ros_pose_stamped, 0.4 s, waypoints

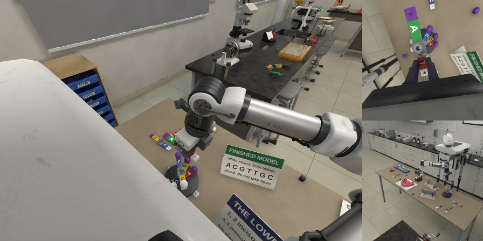R 460 244 252, -1 16 -99, 100 1 -1, 21. Base. Head 44 43. Camera 230 58 660, 53 51 -68, 69 -72 0
pose: {position: {x: 0.4598, y: 0.2439, z: 0.2523}, orientation: {x: -0.700, y: -0.710, z: -0.053, w: 0.062}}
gripper: {position: 0.0206}
base: {forward: 0.0000, left: 0.0000, turn_left: 0.000}
head: {pan: 0.765, tilt: 0.750}

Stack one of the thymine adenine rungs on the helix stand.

pose: {position: {x: 0.4651, y: 0.2445, z: 0.2363}, orientation: {x: -0.697, y: -0.712, z: -0.053, w: 0.059}}
gripper: {position: 0.0009}
base: {forward: 0.0000, left: -0.0002, turn_left: 0.000}
